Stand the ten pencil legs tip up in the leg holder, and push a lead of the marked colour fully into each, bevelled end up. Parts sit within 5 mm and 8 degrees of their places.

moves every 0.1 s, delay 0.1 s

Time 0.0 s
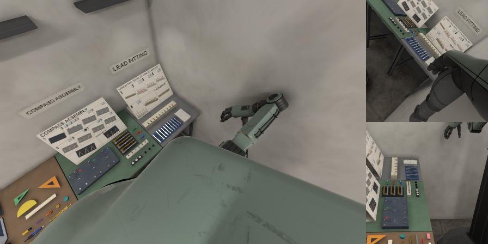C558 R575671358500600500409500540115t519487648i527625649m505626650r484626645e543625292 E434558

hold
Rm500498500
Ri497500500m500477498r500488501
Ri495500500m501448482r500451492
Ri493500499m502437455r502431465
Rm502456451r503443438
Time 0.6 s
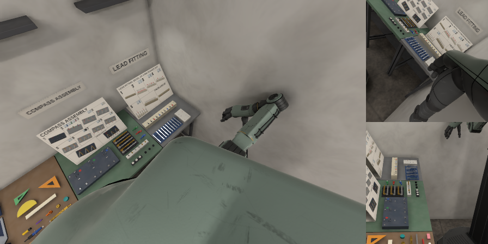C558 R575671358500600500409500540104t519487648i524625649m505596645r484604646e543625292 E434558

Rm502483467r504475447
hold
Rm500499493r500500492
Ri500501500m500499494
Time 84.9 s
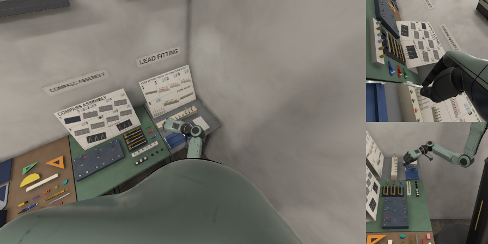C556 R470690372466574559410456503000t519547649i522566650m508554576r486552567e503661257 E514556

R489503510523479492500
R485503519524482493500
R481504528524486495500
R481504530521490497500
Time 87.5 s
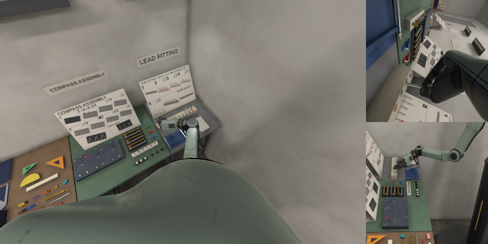C556 R458696387448541575415486449000t520546648i522566651m508553580r487550571e504657278 E514556

R500513500
R500512501
R500509501t500503499i500496498m500500501
R500505500t500501500i500499500m500500501
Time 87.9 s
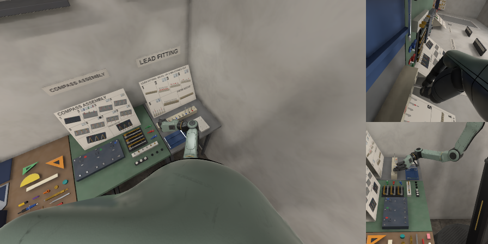C556 R458701387448541575415486449000t520546648i522566651m508553580r487550571e504656280 E514556

Rt501500500i500501500m500500499
Rt501500500m500500499
Rt500499500i500501500
Rt500499500i500501500
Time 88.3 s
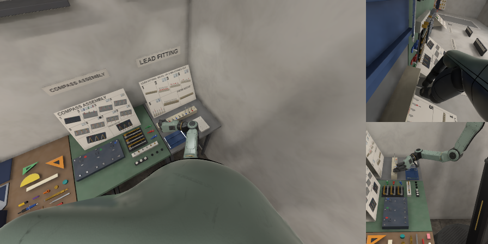C556 R458703387448541575415486449000t520545649i522567651m508553580r487550571e504656280 E514556

Rt500497500i500503500
Rt500497500
Ri499504500m500500503r500499503
Rt500499500i500502500m500501504r500499505
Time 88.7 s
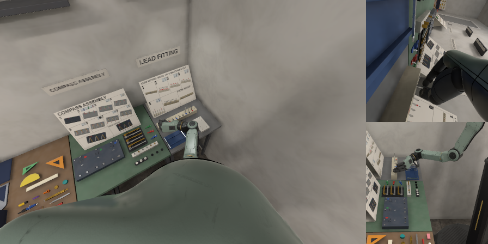C556 R458703387448541575415486449001t520542649i522570651m508553580r487550571e504656280 E514556

Rt500501500i500501500m500502504r500499506
Rt500501500m500500503r500499505
Rm500500503
Ri500499500
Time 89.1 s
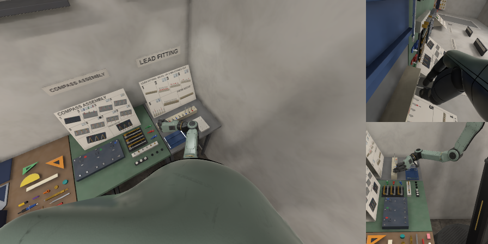C556 R458703387448541575415486449001t520542649i522571651m508554586r487548579e504656280 E514556

Rm500500502r500500501
R500499500500500499500m500500502
R499498501497500498500m500499503
R499496501494500496500
R499493502491500494500
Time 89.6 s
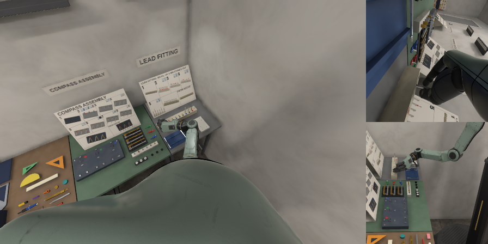C556 R458702388449544574415486449001t520542649i522571651m508553589r487548580e504656280 E514556

R499492502488500493500
R499491502485500491500
R498492502483500490500
R497493504480500488500
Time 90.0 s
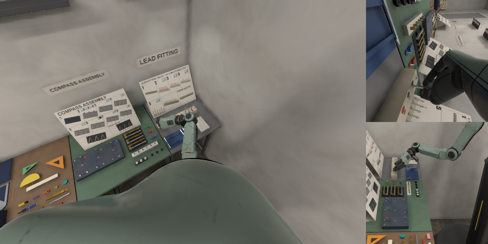C556 R458700388456564563413487452000t520542649i522571651m508553590r487548580e503655284 E514556

R497494505476500486500
R497495506474500485500
R497496506474499485500
R497497505476499486500
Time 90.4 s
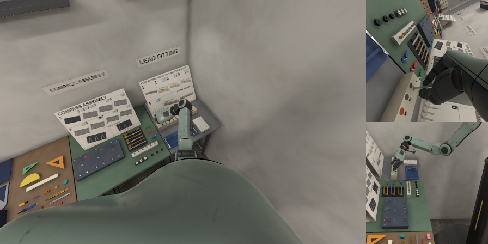C556 R457699389472589535411489456000t520542649i522570651m508553590r487548580e500648298 E514556

R497497505479500487500
R497497503484500489500
R498497502489500493500
R499499500494500496500
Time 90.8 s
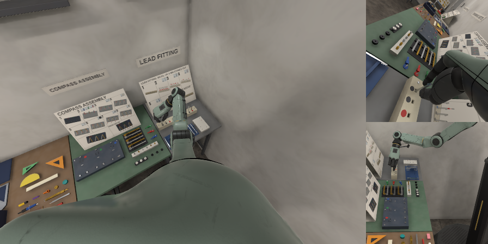C556 R457698389489599508410493458000t520542649i522570651m508553590r487548580e496633316 E514556

hold
hold
Rt500501500i500497500
Rt499504500i500494500
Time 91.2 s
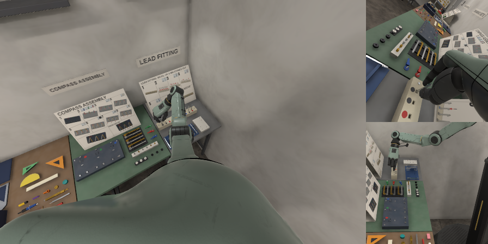C556 R457698389491599505409494458000t520542649i522570651m508553590r487548580e494630319 E514556

Rt500505500i501493500
Rt500505500i501494499
Rt501502499
Rt501507497i501493497m500500498r500500498
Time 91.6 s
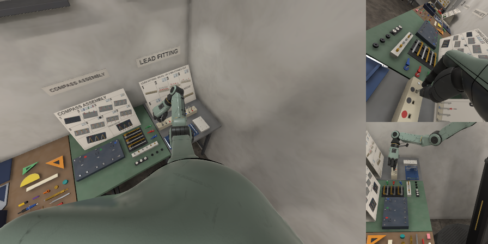C556 R457698389491599505409494458000t519544650i522564651m508553590r487548580e494630319 E514556

Rt501512496i501491497m500499496r500500496
Rt501514496i501491497
R501500501t502513496i501492497m500500496r500500496
Rm500500496r500500497
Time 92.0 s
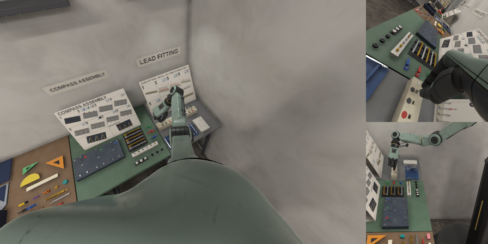C556 R457698389491599505409494458000t519543649i522562650m508552586r487548576e494630319 E514556

Rm500500496r500500497
Rm500500496r500501497
hold
Rm500500496r500501497
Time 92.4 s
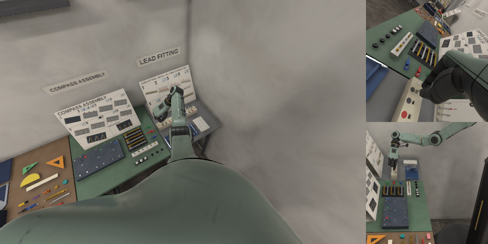C556 R457698389491599505409494458000t519543649i522562650m508552580r487549572e494630319 E514556

R501495501
R501488501i501493497m500501497r500501497
R501479501
R501472501
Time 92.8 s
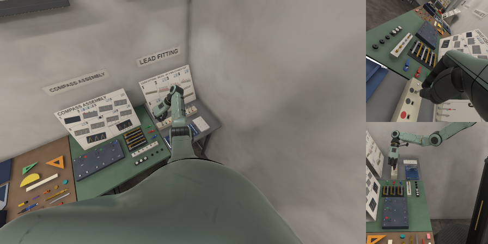C556 R457696389492600505409494458000t519542649i522563650m508553576r487550568e495631318 E514556

R503473501500503501500m500501499r500501499
R504483501499508501500
R507493502499516500500t501512497i501494498
R510498503499523500500
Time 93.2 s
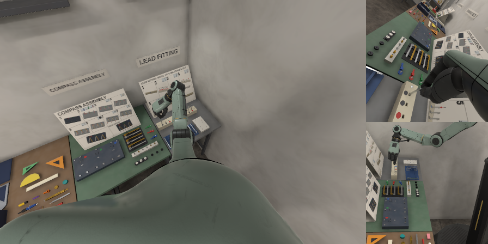C556 R458686390491599506406493467000t519546648i523558649m508554575r487551567e495633317 E514556

R513500502500528500500t502511497i501495498
R514500502500530500500t502508498i501497499m500499502r500500502
R514500503500531500500m500499505r500499504
R514500504501531500500i500497499m500499506r500499505
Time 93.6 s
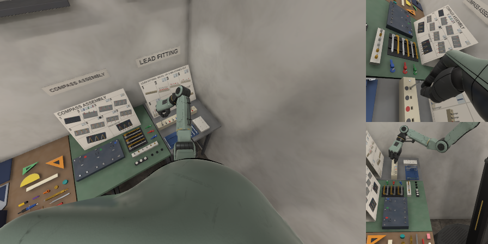C556 R463686391494600508401494509000t518546649i523559650m508553577r487551568e499642306 E514556

R514501504501531500500t502507498m500499505r500499504
R514501504501531500500i500497499m500500503r500499503
R514500505500531500500m500500502r500499502
R514500506500531500500m500500502r500499502
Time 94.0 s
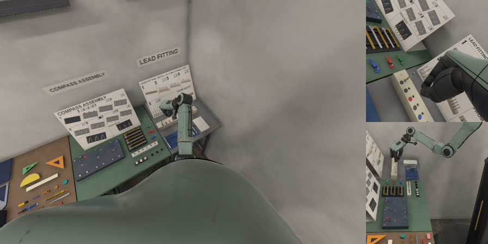C556 R470686393498600510416493554000t518546649i523560650m508553583r487550573e500650293 E514556

R514501507501531499500
R514501508501531499500
R514500509500530499500
R514500509500531499500
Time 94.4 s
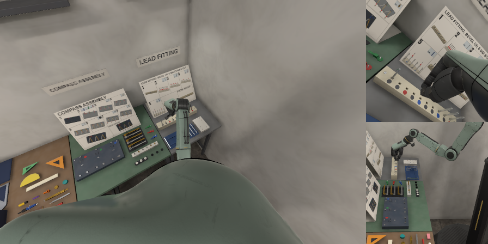C556 R477686396503600509450493586000t518546649i523560650m508552584r487549575e499654285 E514556

R514500509501531499500
R514500509501531499500
R513500509500531499500
R513500510500531499500
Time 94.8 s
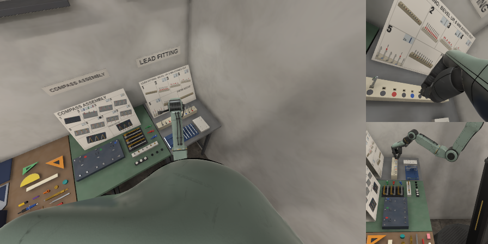C556 R483686400506600507495493600000t518546649i523560650m508552584r487549575e496654284 E514556

R512501511500531499500
R511501511500531499500
R510500511500531499500
R511500511499531499500
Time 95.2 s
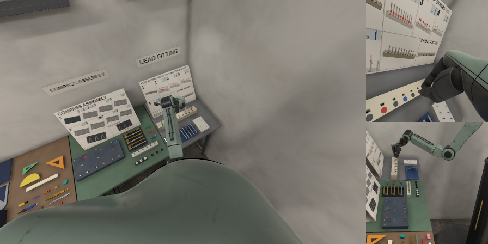C556 R489687405508600503541494591000t518546649i523560650m508552584r487549575e492651290 E514556

R511500511499531499500
R511499511500531499500
R509499510500529499500
R508500509499526499500
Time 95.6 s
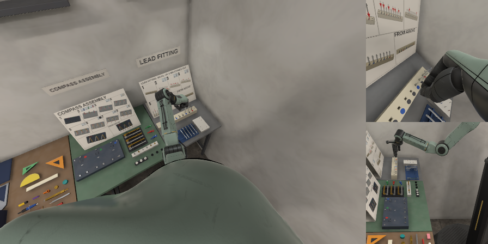C556 R493687409508600500578494562000t518546649i523560650m508552584r487549575e487644302 E514556

R506502506499519500500
R504504503500510500500
R502504501500504499500
hold
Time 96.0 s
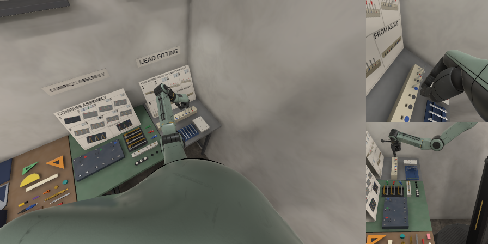C556 R496688411508600497591494542000t518546649i523560650m508552584r487549575e485635312 E514556

hold
hold
hold
hold
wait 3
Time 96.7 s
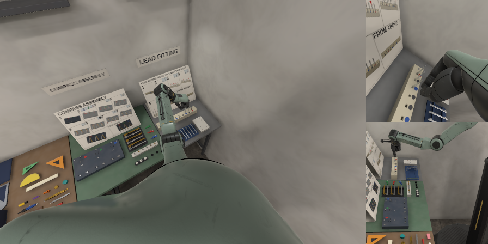C556 R496688412509600497591493541000t518546649i523560650m508552584r487549575e484635313 E514556

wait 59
R498500498500496500500i500498499
R496499496499490500500t501503499i499502500m500500502r500500501
R493499493500481500500t501496500i498514502m500500504r500500503
R491499490500473500500t501492500i498514501m500500505r500500504
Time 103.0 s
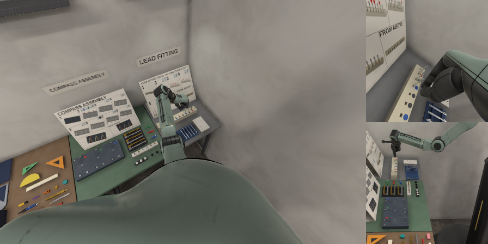C556 R495688410509600497586494551000t518545649i523560650m508552586r487549576e485637310 E514556

R490499488500470500500t501492500i498514500m500500503
R489498489500468500500r500500502
R489499488500467500500
R489499488500468500500i500501500
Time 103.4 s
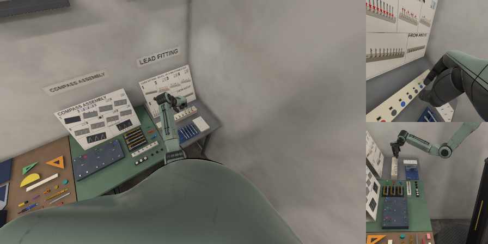C556 R490687406510599501553493585007t519537649i521575650m508552590r487549579e489648296 E514556

R488499489500468500500
R487499489500468501500
R487499490500467501500
R486499491500467501500
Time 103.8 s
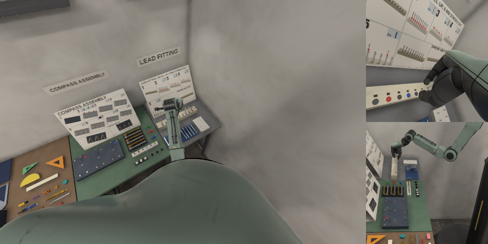C556 R484687401509599506507493600007t519537649i521575650m508552590r487549580e494653286 E514556

R485500491500468501500
R485500491500468501500
R485499491499467501500
R485499491499467501500
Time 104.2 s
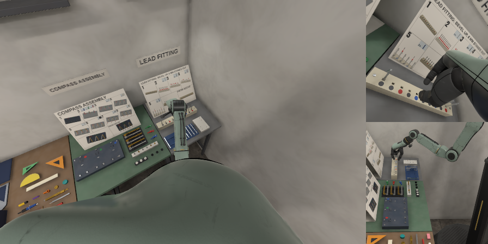C556 R478686397505599510458493591007t519537649i521575650m508552590r487549580e497655283 E514556

R485500491499467501500
R485501492499467501500
R485500493499468501500
R485500494499468501500
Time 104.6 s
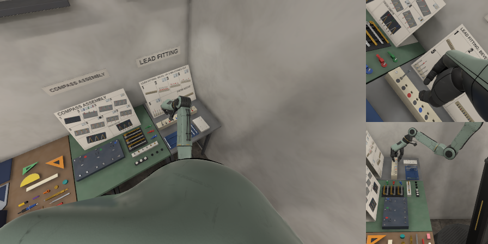C556 R471686393500599511420494559007t519537649i521575650m508552590r487549580e499652289 E514556

R485500495499467501500
R485500496499467501500
R485500497499468500500
R486500497499468500500
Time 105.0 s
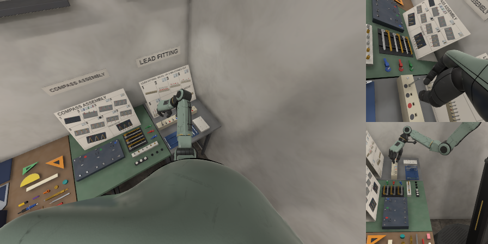C556 R464687391495599510401494514007t519537649i521575650m508552590r487549580e499646300 E514556

R486500496499468500500
R486501496499470500500
R489504497499477500500
R493508498499484500500
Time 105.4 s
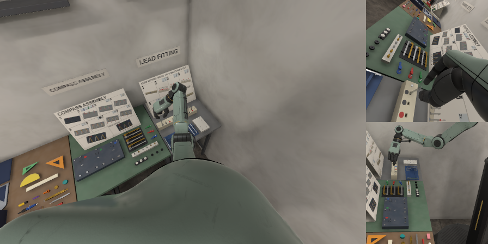C556 R458687389491599506405494468007t519537649i521575650m508552590r487549580e496636313 E514556

R496516499499492500500
R499522500
R501522500500500500500
R501517500
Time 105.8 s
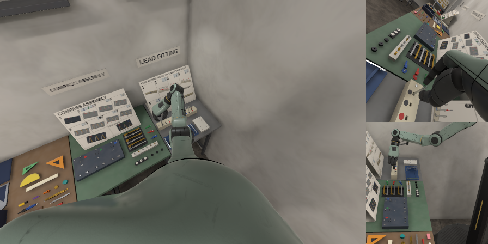C556 R456695389491599504409493459007t519537649i521575650m508552590r487549580e494631318 E514556

R500510500
R500503500
hold
hold
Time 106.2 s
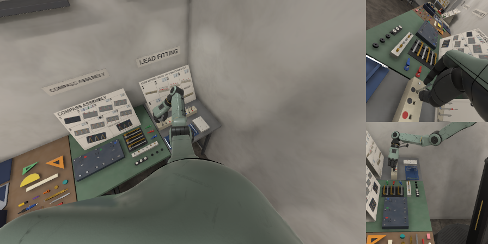C556 R456699389491599505409493459007t519537649i521575650m508552590r487549580e494630319 E514556

R501500500t500502500i500499500
Rt500505500i500495500
R501500500t500505500
Rt500505500i501495500
Rt500505500i501495500
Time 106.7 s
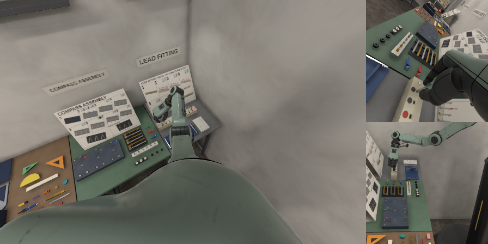C556 R457699389491599505409493459001t520541649i521571650m508552590r487549580e495630319 E514556

Rt500504500i501495500
Rt500505500i501495500
Rt500501499i500498499
Rt500505498i500495498m500500499r500500499
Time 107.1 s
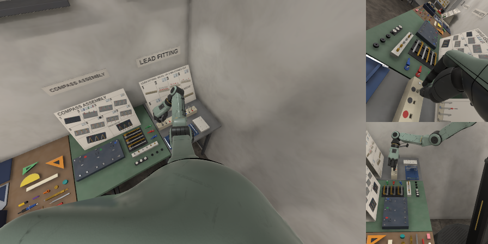C556 R457699389491599505409493459000t520545649i522567651m508552590r487549580e495630319 E514556

Rt501508497i501492497m500500496r500500496
Rt501510497i502490497
Rm500500496r500500496
R500499500t501510497m500500496r500500497
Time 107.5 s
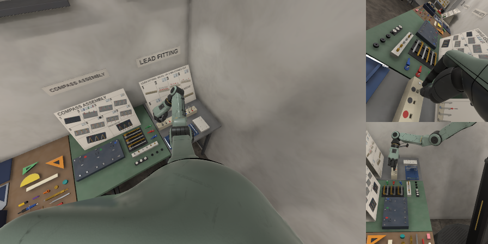C556 R457699389491599505409493459000t519546648i522565650m508553586r487549576e495630319 E514556

R500496500m500500496r500500497
R500492500m500500496r500501497
R500488500
R500486499m500500496r500501497
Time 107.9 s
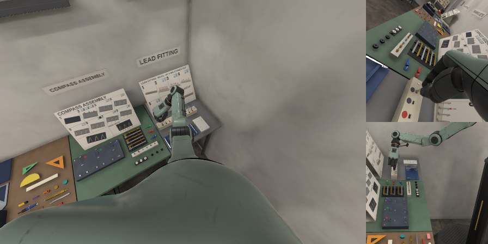C556 R457697389491599505409494459000t519546648i523565650m508553581r487549572e495630319 E514556

R500488500
R500491500m500501497r500501497
R500495500
hold
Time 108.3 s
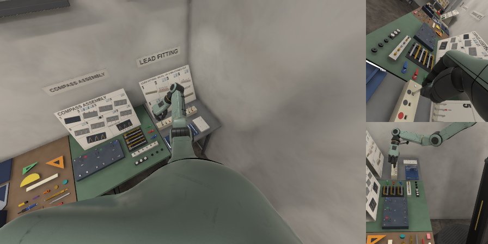C556 R457692389491599505409494459000t519546648i523565650m508553577r487550569e495631318 E514556

hold
R501493500
R501487501500501500500
R503488501500506500500
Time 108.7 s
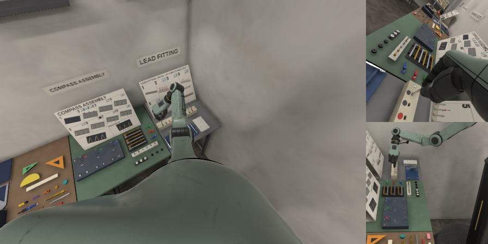C556 R457690389491599505409493459000t519546648i523565650m508554576r487551568e495631318 E514556

R505493501500512500500
R509497502500520500500
R511499503500526500500
R513500503500529501500t503509497r500501499
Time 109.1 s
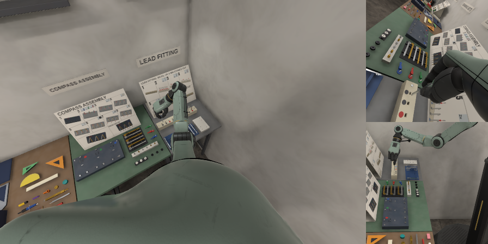C556 R459687390492599506403494476000t519546648i523565650m508554576r487551568e497636313 E514556

R513500503500530501500
R513500503500531500500
R513501503500531500500
R513501504500530500500
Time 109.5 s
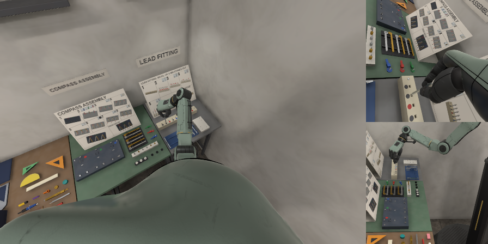C556 R465687391495600509403493522000t520546648i523565650m508554576r487552567e500646300 E514556

R514501505501530499500
R514500506501531499500
R513500507501531499500
R513500508500530499500
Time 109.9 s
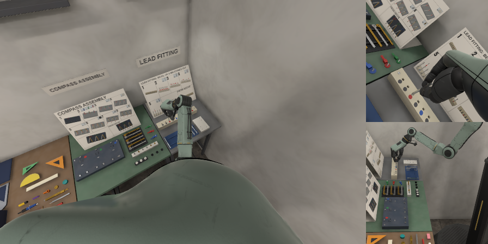C556 R471687394500600510423494564000t520546648i523565650m508554576r487552567e500652289 E514556

R514501508500530499500
R514501509501531499500
R514501509501531499500
R513500509500530499500
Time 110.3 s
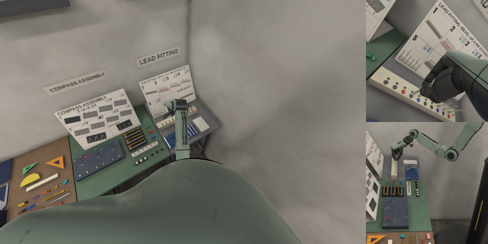C556 R478687397504600509460494592000t520546648i523565650m508554576r487552567e498654284 E514556

R513500509500531499500
R512500510500531499500
R511500510500531499500
R511501511500531499500
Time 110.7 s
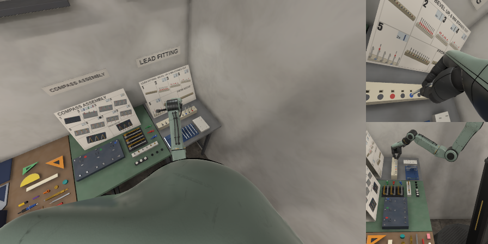C556 R484687401507600506506494600000t520546648i523565650m508554576r487552567e494654285 E514556

R511501511500530499500
R510500511499530499500
R510500511499531499500
R510500511500531498500
